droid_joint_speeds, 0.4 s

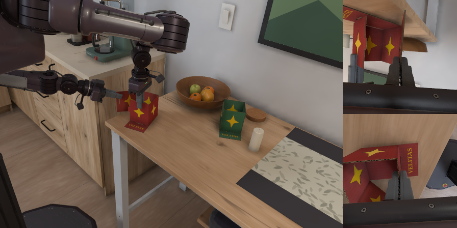R joints 76 47 -101 100 -71 -13 39, 437 -211 917, 0 0 -100, -98 -21 0, 1. L joints -11 12 -42 97 3 -11 3, 446 -87 911, 73 -59 -34, 63 78 0, 2. Torso joints 852. Base. Camera -316 -830 1515, 71 44 -55, 56 -82 7

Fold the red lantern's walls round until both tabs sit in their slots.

[-0.02, -0.02, -0.01, -0.03, 0.02, -0.02, -0.01, 1.00, 0.01, -0.01, 0.00, -0.04, -0.01, 0.01, 0.01, 1.00, 0.000, 0.000, 0.000, 0.000]
